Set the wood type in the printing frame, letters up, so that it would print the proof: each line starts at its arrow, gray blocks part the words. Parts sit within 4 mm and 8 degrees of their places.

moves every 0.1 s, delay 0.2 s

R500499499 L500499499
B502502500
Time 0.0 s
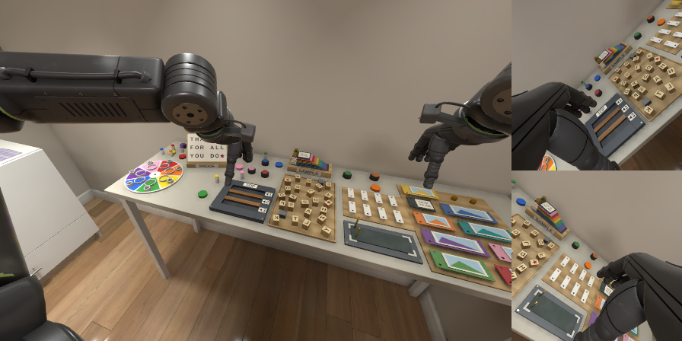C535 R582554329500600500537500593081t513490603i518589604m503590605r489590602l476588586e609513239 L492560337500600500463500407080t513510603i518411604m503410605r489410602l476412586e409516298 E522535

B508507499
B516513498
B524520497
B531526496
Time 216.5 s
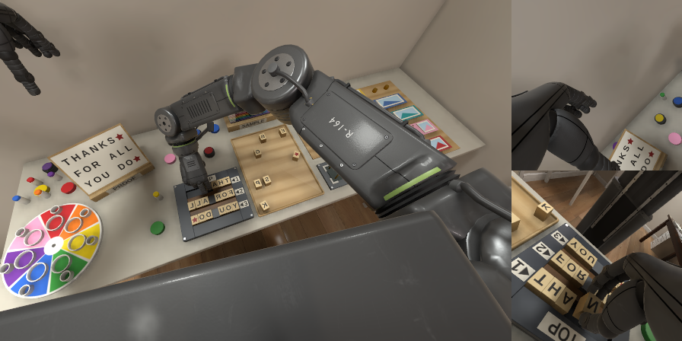C561 R464633312500600500534500406022t513522604i520556605m505557605r492534548l482534543e515553316 L415550324500600500522500402080t513510603i518411604m503410605r489410602l476412586e380515237 E487561

hold
R502499499
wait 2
R502501500499501500500
R502503500498503500500e497504499
R502504500497504499500t500511497i500493498m500496499r500501499l500501500e497505498
R502505500e497503497
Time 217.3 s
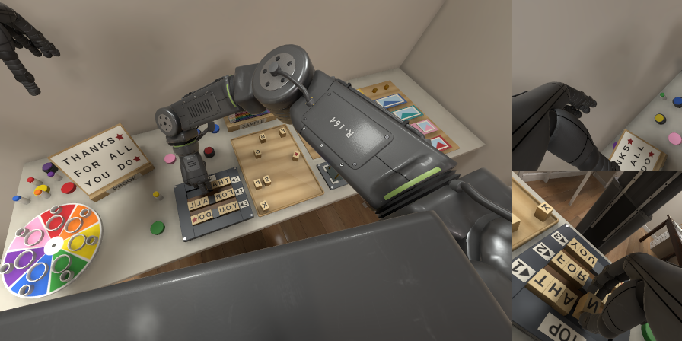C561 R464633312500600499533499406022t513522604i520556605m505557605r492534548l482534543e515553316 L415550324500600500522500402080t513510603i518411604m503410605r489410602l476412586e380515237 E487561

R503505500e498504498
R503506500e501507499
R503506500e500508499
R502506499
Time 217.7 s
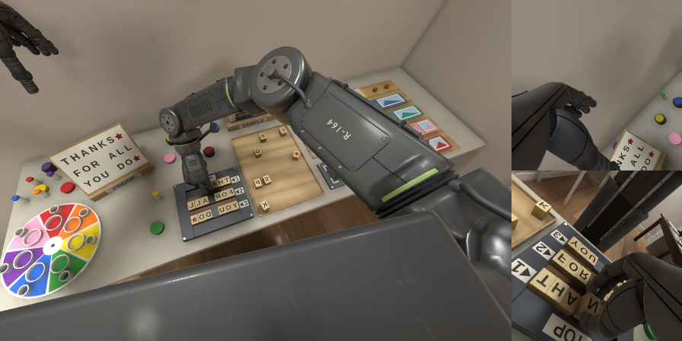C561 R465635312501600497530497405022t512522604i521555605m506557605r492535547l482535543e514554316 L415549324500600500522500402080t513510603i518411604m503410605r489410602l476412586e381515237 E487561

R502505500
R502506500
R503506500
hold
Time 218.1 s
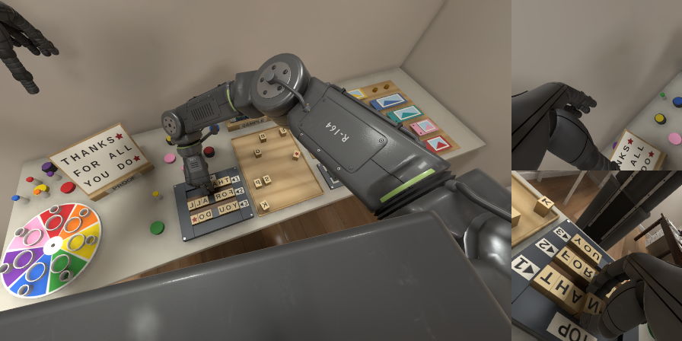C561 R465637312501600497530496405022t511522604i521555605m506557605r492535547l482535543e515556316 L415549324500600500522500402080t513510603i518411604m503410605r489410602l476412586e381515237 E487561

Rt503511498m499495499r500501500l500501499
R502500500
hold
hold
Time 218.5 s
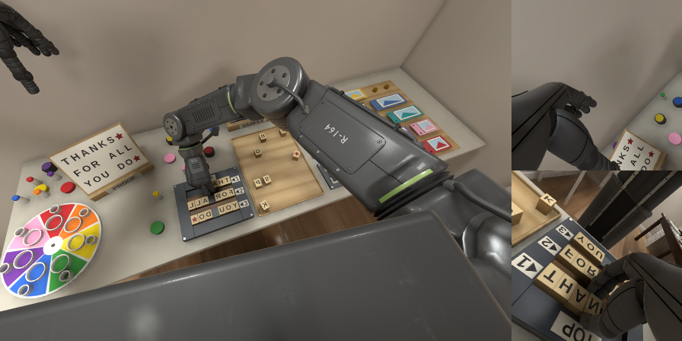C561 R465638312501600497530497405022t511522604i521556605m505557605r492536547l482535543e515557316 L415549324500600500522500402080t513510603i518411604m503410605r489410602l476412586e381515237 E487561

R502500499t502509498i499494499m500496499
R502501499t501504499i500498499m500498499
Rt500499500i500501500m500501500
R501499500t500499500
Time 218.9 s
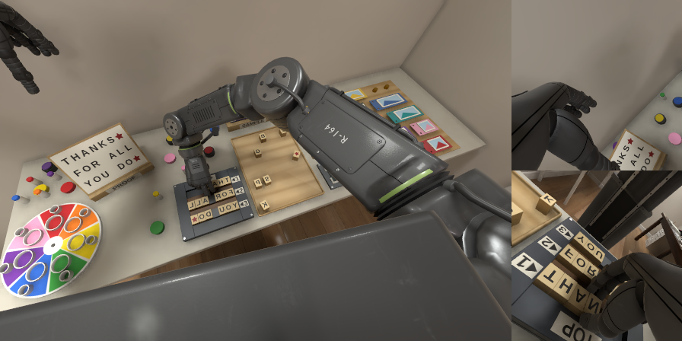C561 R465639312501600497530497405022t512522604i521556605m505557605r492536547l481536542e515557316 L415549324500600500522500402080t513510603i518411604m503410605r489410602l476412586e381515237 E487561

R501494500t500498500i500502500m500502500
R501488499t500498500i500502500m500503500
R503481498t500497500i500503500m500504500
R505476497500499501500t501497500i500503500m500503500r500500501l500499502
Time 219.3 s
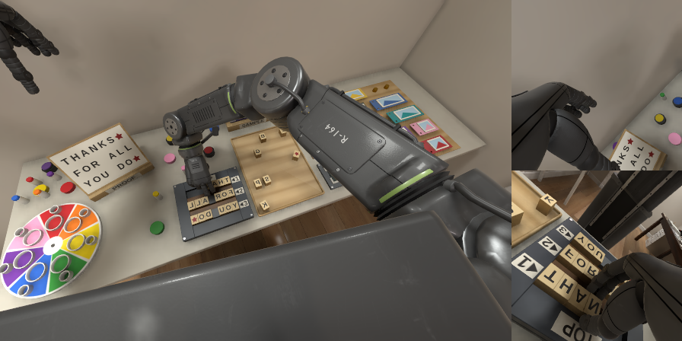C561 R465638313501600497530497405026t511520604i521558605m505559605r492536547l481536542e515557316 L415549324500600500522500402080t513510603i518411604m503410605r489410602l476412586e381515237 E487561

R513474495500498501500m500501500r500500503
R523478492500497500500r500499503l501498505e526486513
R537485487501495500500i499501500r500498505l501498504e537489516
R548493484501493500500r500499503l501499504e544490516
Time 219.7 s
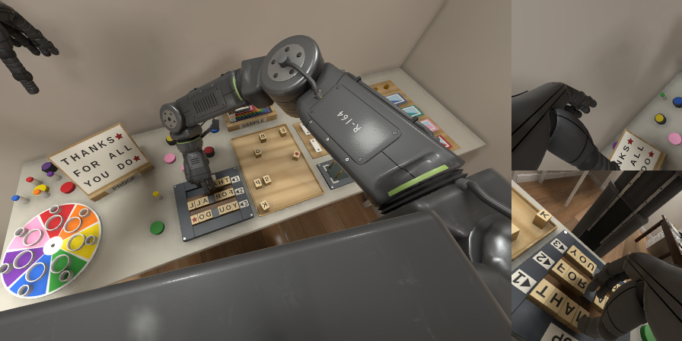C561 R468630311501600497531497405032t512517604i521561605m505562605r492536549l481535544e518551318 L415549324500600500522500402080t513510603i518411604m503410605r489410602l476412586e381515237 E487561

R557498480501492500500r500500503l500499503e546487513
R562501479500491500500r500500502e544486510
R562506478500491500500e541489507
R558511480500492500500r500500501e535493504
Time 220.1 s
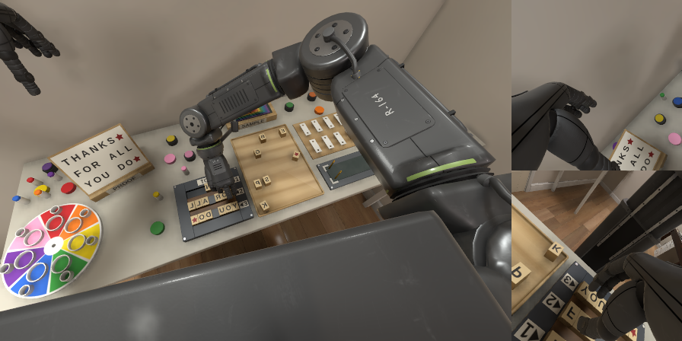C561 R485628306500600499539499408032t512517604i520561605m505562605r492535553l482533549e533547324 L415550324500600500522500402080t513510603i518411604m503410605r489410602l476412586e380515237 E487561

R548516483500493500500r500500501
R537517487500495500500
R523515492
R512511495500498500500r500499501
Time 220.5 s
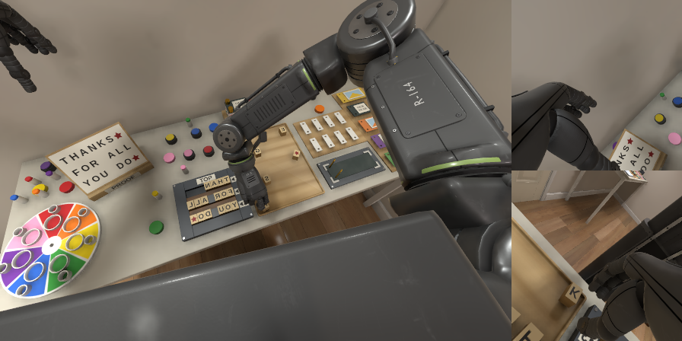C561 R503630299499600500548500412032t512517604i520562605m505562605r492534554l482532549e547542326 L415548324500600500522500402080t513510603i518411604m503410605r489410602l476412586e380515237 E487561

R505507497
hold
hold
hold
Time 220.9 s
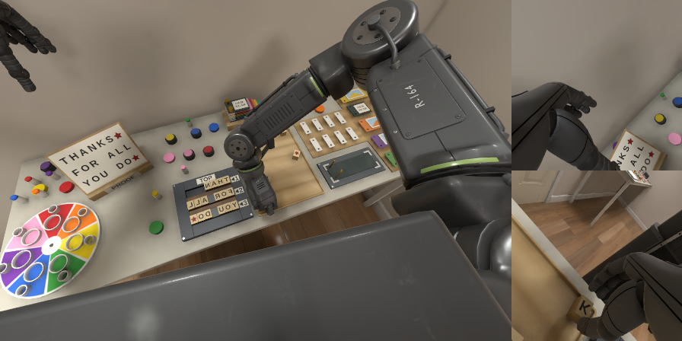C561 R508634298499600500550500414032t512517604i520562605m505562605r492534555l482532549e550544326 L415548324500600500522500402080t513510603i518411604m503410605r489410602l476412586e380515237 E487561

hold
R502501499500501500500
R502503498
R502505498500501500500
R501506498
R501507499
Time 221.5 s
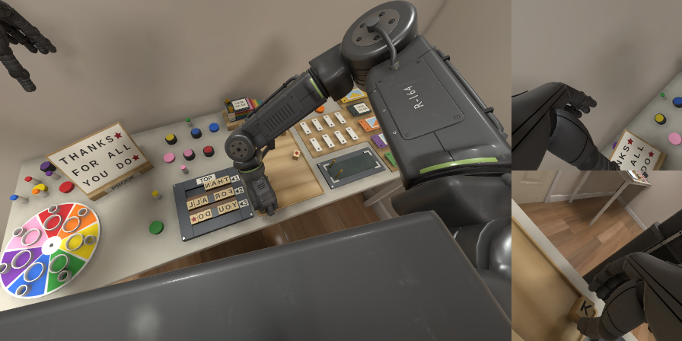C561 R508635297500600500549500413032t512517604i520562605m505562605r492534556l482532549e550544326 L415548324500600500522500402080t513510603i518411604m503410605r489410602l476412586e380515237 E487561

R501507499
R501506499
R501504499
hold
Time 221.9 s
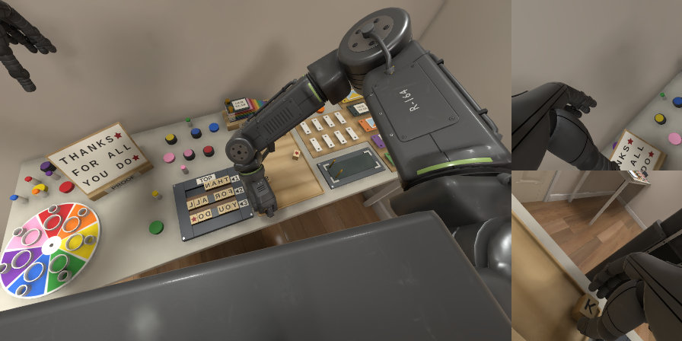C561 R508638297500600500549500413032t512517604i520562605m505562605r492534556l482532549e549546326 L415548324500600500522500402080t513510603i518411604m503410605r489410602l476412586e380515237 E487561

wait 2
Rt501503500i500497500m501497500
R501500499t501505500i500496500m501495500
Ri500496500m500495500
Rt500504500i500496500m500495500
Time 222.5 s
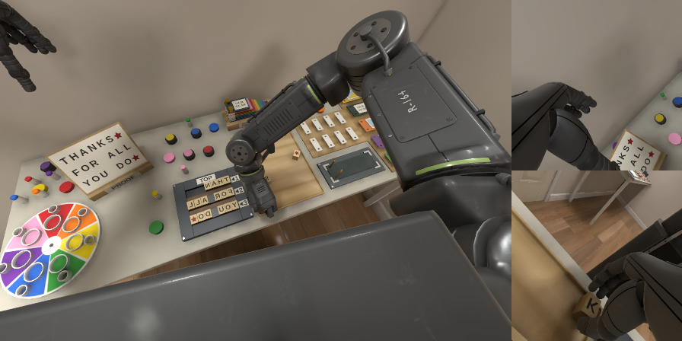C561 R508638297500600500549500413030t512518604i520560605m505560605r492534556l482532549e549547326 L415548324500600500522500402080t513510603i518411604m503410605r489410602l476412586e380515237 E487561

R501494499t500501500i500501500m500499500
R501486499t500505499i500499500m500498499r500500499
R501476500t501510497i500497499m500496498r500500497l501501498e503483499
R500470500t501512497i499495499m500494498
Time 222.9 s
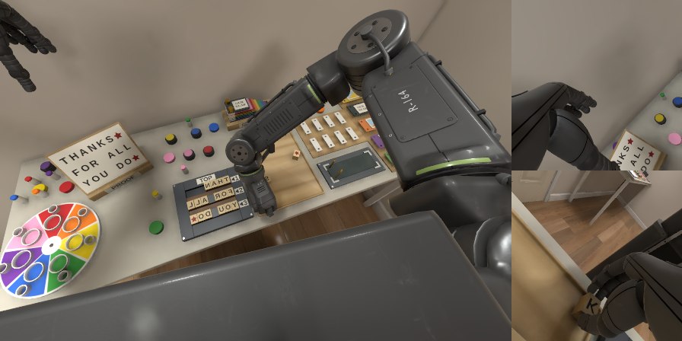C561 R508637297500600500549500413024t513520605i520558605m506557606r492534556l482532549e549547326 L415548324500600500522500402080t513510603i518411604m503410605r489410602l476412586e380515237 E487561

R494470501500501500500t500510498
R486474503500502500500t500510498i499494499m499493498r500500498l500500498
R473483507500503500500r500500498
R461491510500504500500r500500498l500500498e472504499
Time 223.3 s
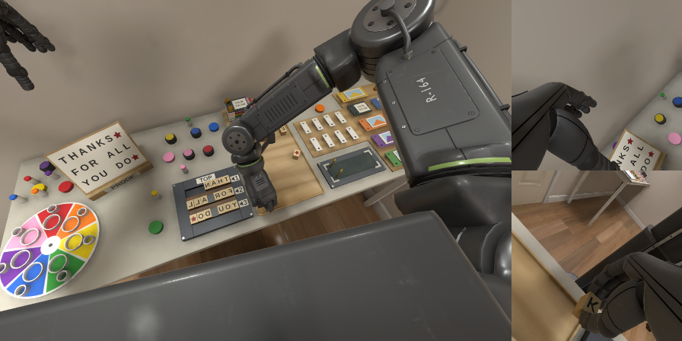C561 R507627298499600500549500413022t513522604i519557605m506557605r492534553l483533548e551540326 L415547324500600500522500402080t513510603i518411604m503410605r489410602l476412586e380514237 E487561

R451497513500505500500e461508497
R445499514500506500500t501511497r500500498l500501498e456512495
R442501514500506500500e455516492
R441502515500506501500e457524491
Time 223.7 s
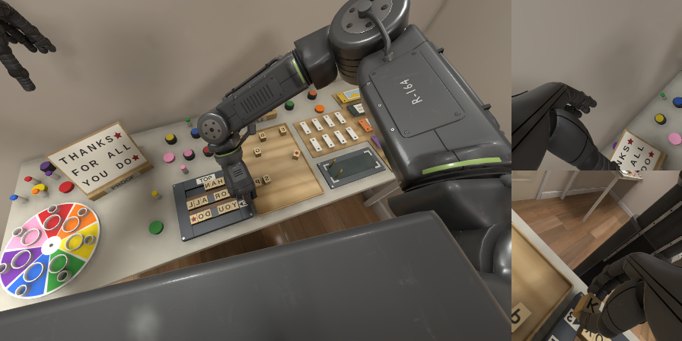C561 R492624302500600500544500410022t513522604i519557605m505556605r492533551l482533546e543540325 L415548324500600500522500402080t513510603i518411604m503410605r489410602l476412586e380514237 E487561

R444506514501506501500t500511497r500501498l500501498e455527487
R448510513501505501500e450517481
R458514510501504501500e452511479
R467515508501503501500e458507478
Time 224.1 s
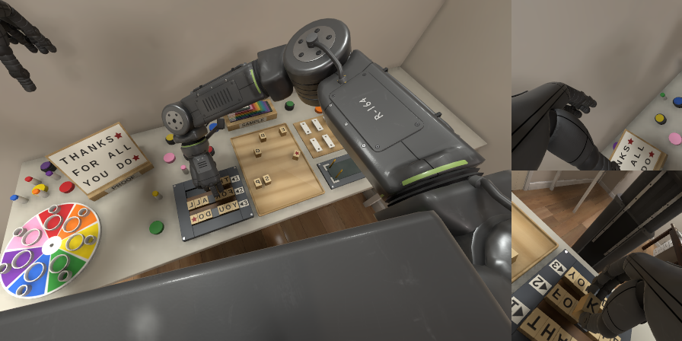C561 R471626307501600499537499407022t513522604i519557605m505556605r492534549l482535543e527548322 L415548324500600500522500402080t513510603i518411604m503410605r489410602l476412586e381515237 E487561

R480513505r499501499e471505483
R490509503501502501500
R497505501501501501500
hold
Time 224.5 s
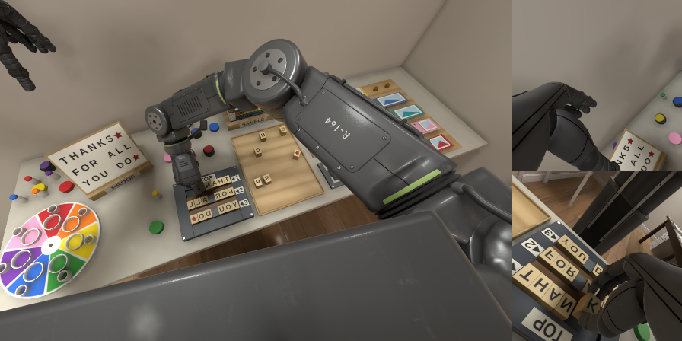C561 R460630310501600499534499406022t513522604i519557605m505556605r492535547l482535543e512550314 L415548324500600500522500402080t513510603i518411604m503410605r489410602l476412586e381514237 E487561

hold
hold
hold
hold
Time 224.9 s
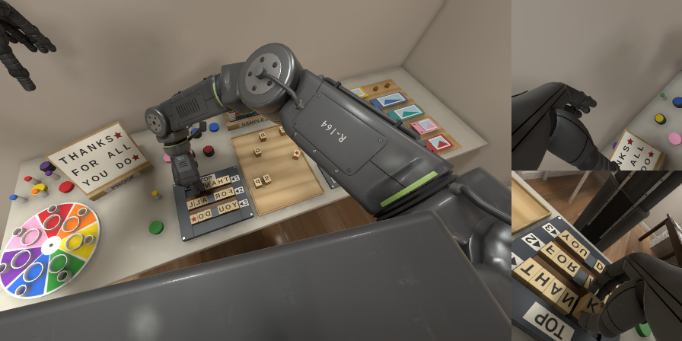C561 R459631310500600500533500406022t513522604i519557605m505556605r491535547l482535543e510551313 L415548324500600500522500402080t513510603i518411604m503410605r489410602l476412586e381514237 E487561

R502500498500499499500e495498496
R502503498501497498500e485494490
R501504499501496497500
R501505499
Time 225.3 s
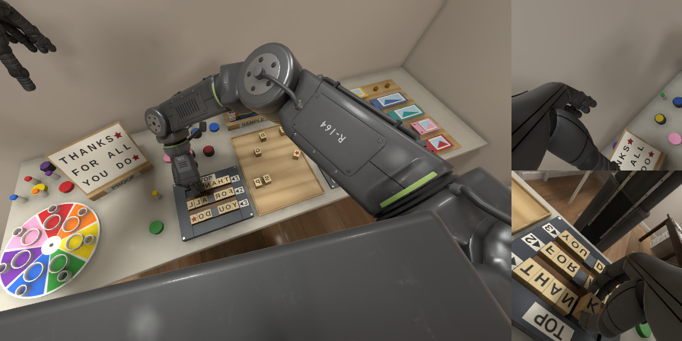C561 R459631310501600500534500406022t513522604i519557605m505556605r491535547l482535543e510551313 L415548324500600500522500402080t513510603i518411604m503410605r489410602l476412586e381514237 E487561

R502505499
R504506500
R503506500
R502505500
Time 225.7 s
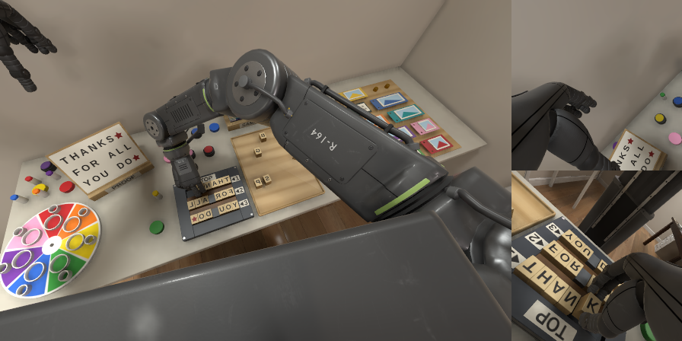C561 R460634310503600501537499407022t513522604i519557605m505556605r491535547l482535543e506551311 L415548324500600500522500402080t513510603i518411604m503410605r489410602l476412586e381515237 E487561

R502505499
R502505499
R502506500
R502504500
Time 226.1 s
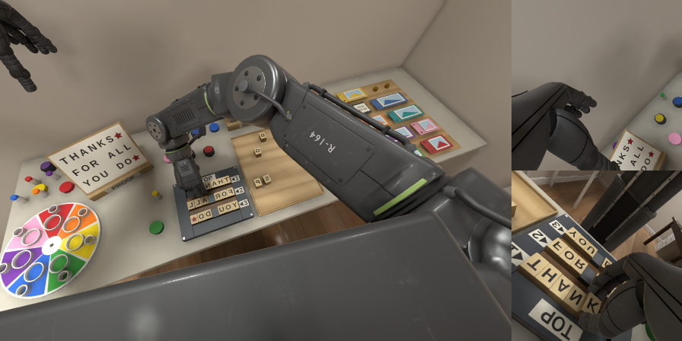C561 R460636310503600501537499407022t513522604i519557605m505556605r491535547l482535543e506553310 L415548324500600500522500402080t513510603i518411604m503410605r489410602l476412586e381515237 E487561

hold
R502500499
hold
hold
Rt500507499i500497500m500497499r500501500
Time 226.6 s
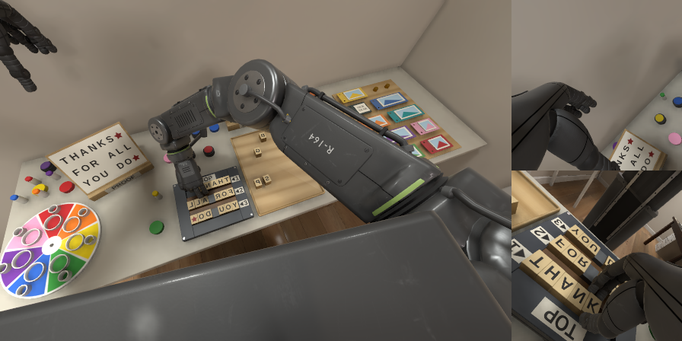C561 R460638310503600501537499407022t512522604i519557605m505556605r491535547l482535543e506554310 L415548324500600500522500402080t513510603i518411604m503410605r489410602l476412586e381515237 E487561

R502501499t500501500i500499500m500499500r500501500
Rt500499500i500501500m500501500r500499500
R501500499t500499500i500502500m500502500r500499500
R501495499t500499500i500503500m500503500
R502489499t500498500i500503500m500504500
R503480500t500497500i500503500m500503500
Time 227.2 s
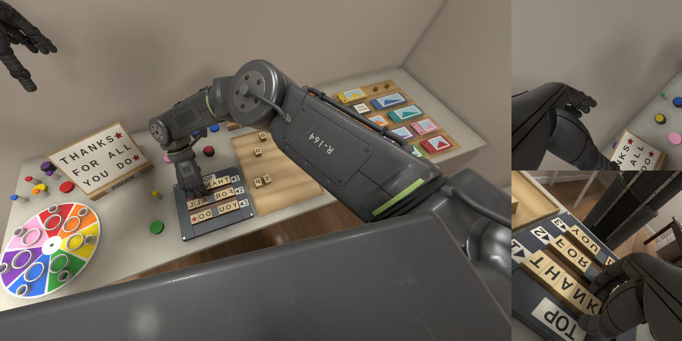C561 R460638311503600500537499407025t512520605i519558605m505557605r491535547l482535543e506554310 L415548324500600500522500402080t513510603i518411604m503410605r489410602l476412586e381515237 E487561

R506475500m500503500r500500502l500499501
R515474501r500499505l500498504
R527477503r500499504l500499503e531480518
R543485507499499501500l501499503e546489525
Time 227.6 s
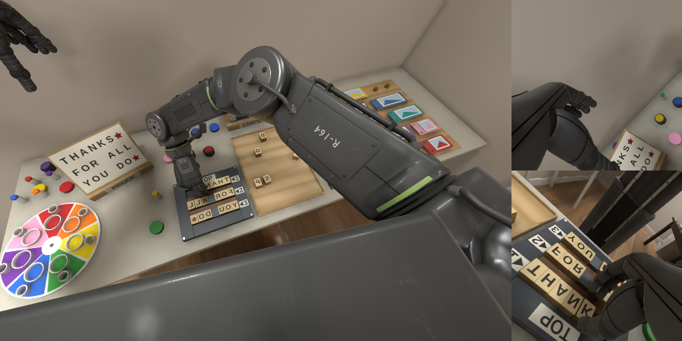C561 R461632311503600501537500407031t512518605i519561606m505561605r492535547l482535543e508550312 L415548324500600500522500402080t513510603i518411604m503410605r489410602l476412586e381515237 E487561

R557493510r500500502l501500504e559499528
R567498512499499501500
R572501512500499501500m501500500r500500502l500500503
R571506511500498501500r500500502e557494512
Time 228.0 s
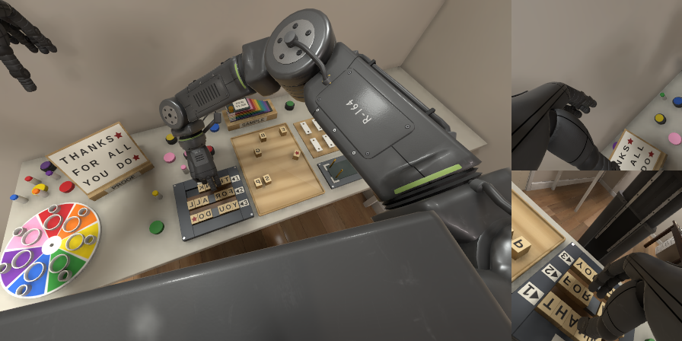C561 R474626313502600501538500407032t512517605i519561606m505562605r492534552l482533547e523544320 L415548324500600500522500402080t513510603i518411604m503410605r489410602l476412586e381514237 E487561

R567512510e552497507
R556516508499499500500r500500502e540500503
R543518506e529504501
R527515504
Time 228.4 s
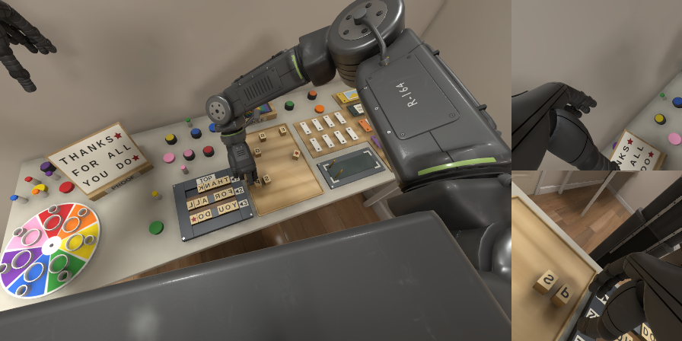C561 R498628317500600501539501408032t512517605i519561606m506562605r492534554l482533550e545542325 L415548324500600500522500402080t513510603i518411604m503410605r489410602l476412586e380515237 E487561

R514511502
R506506500
R502503499
hold
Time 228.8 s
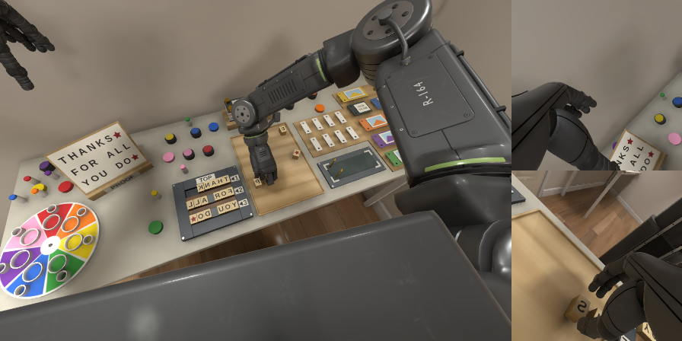C561 R510633319500600500539500408032t512517605i519561606m506562605r492534555l482533550e553542326 L415547324500600500522500402080t513510603i518411604m503410605r489410602l476412586e380514236 E487561

hold
hold
R501501498
R502503497
R502504497500501500500
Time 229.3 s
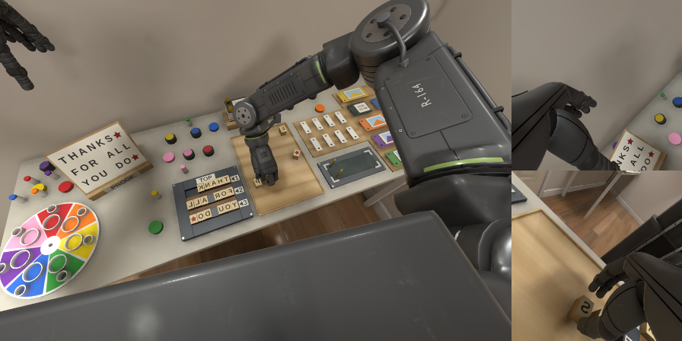C561 R510634319500600500540500408032t512517605i519561606m506562605r492534555l482533550e553543326 L415547324500600500522500402080t513510603i518411604m503410605r489410602l476412586e381514237 E487561

R501505498
R501506499
R501507499
R501507499
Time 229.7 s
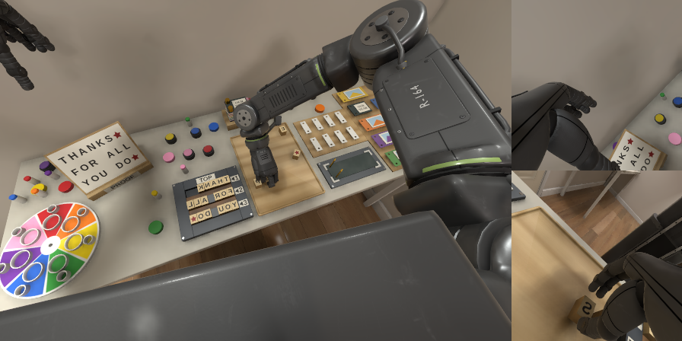C561 R510635318500600500539500408032t512517605i519561606m506562605r492534555l482533550e553544326 L415547324500600500522500402080t513510603i518411604m503410605r489410602l476412586e381514237 E487561

R501505499
hold
hold
hold
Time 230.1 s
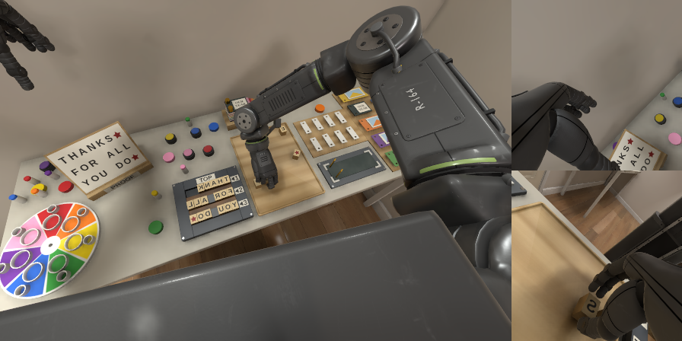C561 R510638318500600500539500408032t512517605i519561606m506562605r492534555l482533550e553546326 L415547324500600500522500402080t513510603i518411604m503410605r489410602l476412586e381514237 E487561

R501500499t501503500i500497500m500497500
R501501499t501506500i500494500m500495500
Rm500495500
R501499500t500505500i500495500m500495500
R501493500t500503499i500498499m500498499
R501486499t501508498i500496499m499497499r500500498l500500499
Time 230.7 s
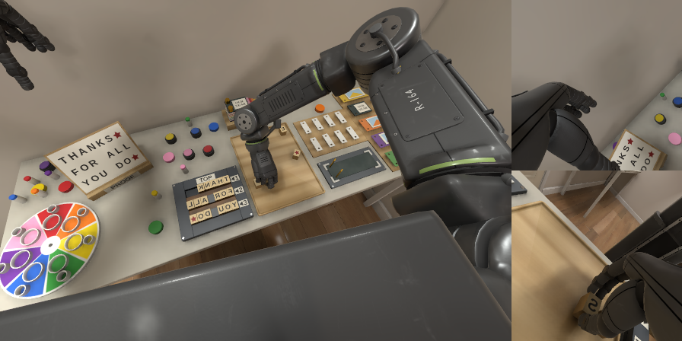C561 R510638318500600500539500408024t513521605i520557606m506558605r492534555l482533550e552546326 L415547324500600500522500402080t513510603i518411604m503410605r489410602l476412586e381514237 E487561

R500476499t501513496i500495498m499496498l501500498e504482499
R500470499500501500500t501512497r500500497e505477498
R498469499500505500500t501512497i499493498m500494498l501500498
R494473498500511500500r500500498l500500498
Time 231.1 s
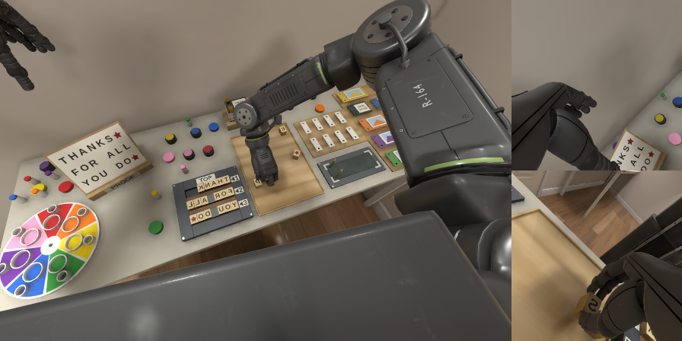C561 R510633318500600500539500408022t513522604i520557605m505557605r492534554l482533549e554544326 L415547324500600500522500402080t513510603i518411604m503410605r489410602l476412586e380515236 E487561

R488482497500520500500r500500498l500500498
R483491496500529500500r500500498l500500498
R479497495501536500500e515508500
R477499495503541500500r500500498l500501498e521517500
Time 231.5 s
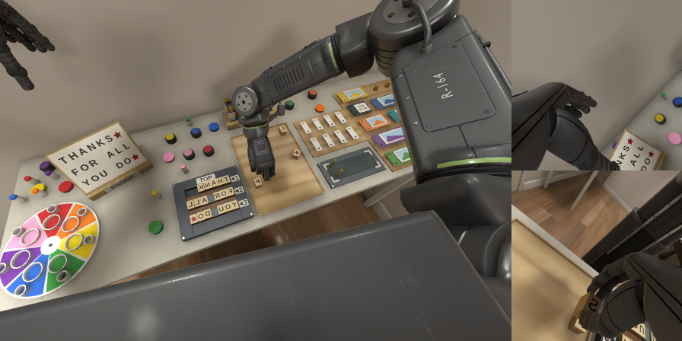C561 R507624318500600500523500403022t513522604i520556605m505557605r492533551l482533546e556537325 L415547324500600500522500402080t513510603i518411604m503410605r489410602l476412586e381514237 E487561

R475500494506543500500e523517499
R474500493508545499500
R473499493509545497500r500501498l500501499
R472499493509545496500
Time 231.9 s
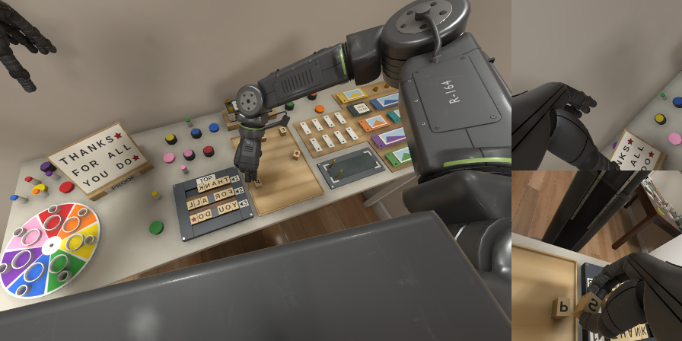C561 R498624316503600505473505404022t513522604i520556605m505557605r492533549l482534544e562542325 L415548324500600500522500402080t513510603i518411604m503410605r489410602l476412586e380515236 E487561

R471500494508544494500e479478500
R472500494507544494500e474480499
R472500494505544495500e474486499
R472499494503544497500r500501499l500500499e476492499
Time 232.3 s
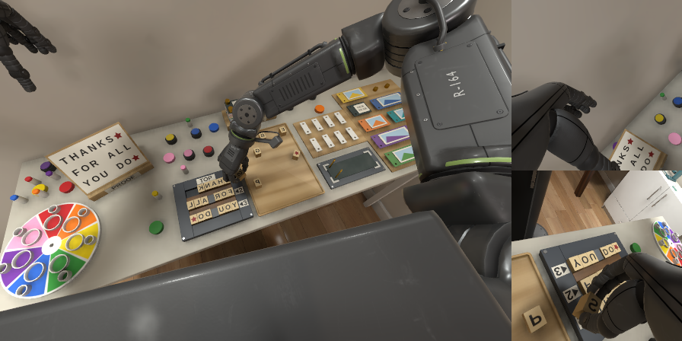C561 R489624315515598511427518434022t513522604i520556605m505557605r492534548l482535544e560536325 L415548324500600500522500402080t513510603i518411604m503410605r489410602l476412586e380515237 E487561

R473499494501544500500e483503501
R473499495501544503500e488511502
R474500495501545506500e492518503
R475500495501545508500e496528504
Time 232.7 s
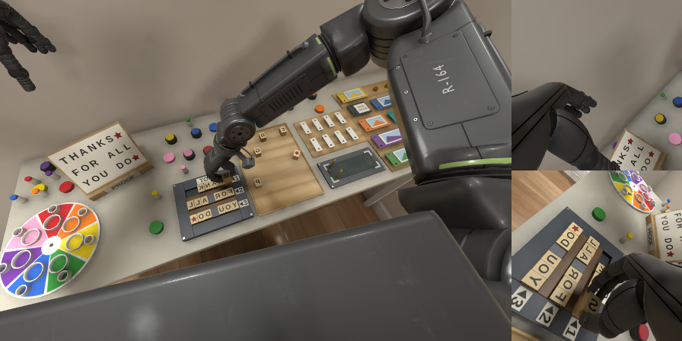C561 R479624313524597504404524482022t513522604i520556605m505557605r492535547l482535543e551533324 L415548324500600500522500402080t513510603i518411604m503410605r489410602l476412586e381515237 E487561

R475499495503545510500e496533504
R475499495505545511500e490539503
R475500495506545511500e478538499
R474501494507544510500e466533496
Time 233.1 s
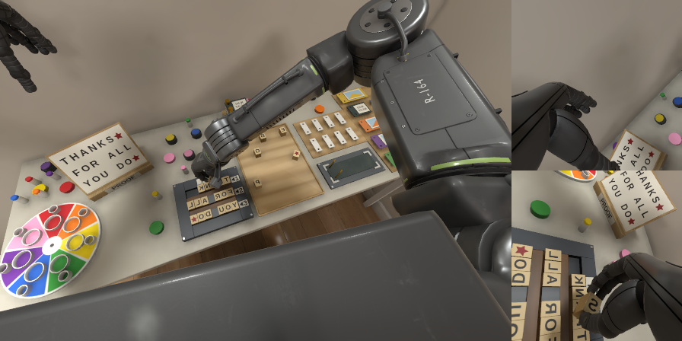C561 R469624311514599495408515536022t513522604i520556605m505557605r492535547l482535543e549541326 L415548324500600500522500402080t513510603i518411604m503410605r489410602l476412586e380515237 E487561

R475505494507542507500e454524492
R477509494506540504500e448518488
R481513495504533502500e455517487
R486515496502525501500e462510487
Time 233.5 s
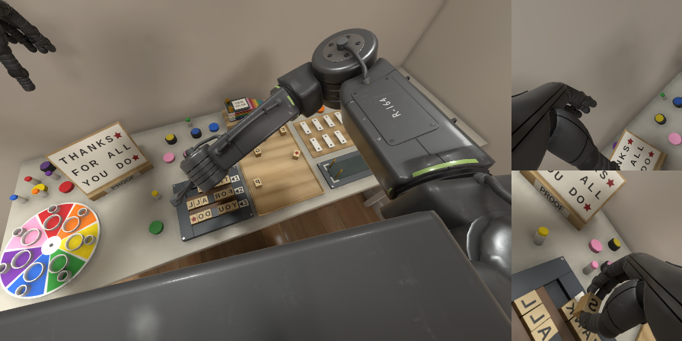C561 R459625309502600498439503579022t513522604i520556605m505557605r492535547l482535543e538552325 L415548324500600500522500402080t513510603i518411604m503410605r489410602l476412586e381515237 E487561

R492513498501515501500e474506490
R497510499501508500500
R500505499
hold
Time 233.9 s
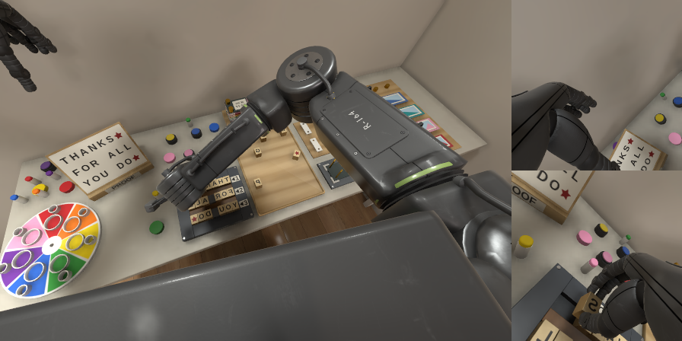C561 R454630309500600500465500594022t513522604i520556605m505557605r492535547l482535543e525556321 L415548324500600500522500402080t513510603i518411604m503410605r489410602l476412586e381514237 E487561

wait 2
R501500499
R500501499500501500500
R500502499
R500504499
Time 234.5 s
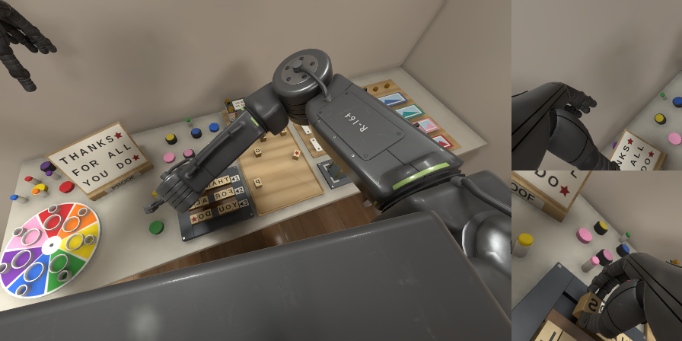C561 R454631308500600500466500594022t513522604i520556605m505557605r492535547l482535543e523557320 L415548324500600500522500402080t513510603i518411604m503410605r489410602l476412586e381514237 E487561

R502505499
R502506499
R503506499
R502506500
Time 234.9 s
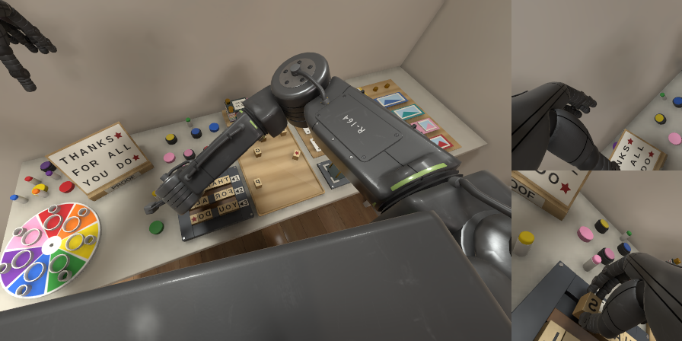C561 R454633308501600500467500594022t513522604i520556605m505557605r492535547l482535543e523558320 L415548324500600500522500402080t513510603i518411604m503410605r489410602l476412586e381514237 E487561

R502505500
R502505500e503508500
R502505500e504509500
R502506500e503510499
